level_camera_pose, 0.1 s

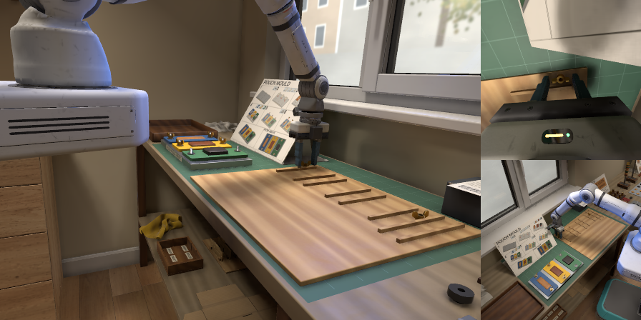R 213 244 981, 0 100 0, 92 0 38, 46. Base. Camera 270, 1 24 97, 100 -5 0
R553561495500600500592500538046 B500500500

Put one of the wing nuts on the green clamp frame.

R553561495500600500592500538007
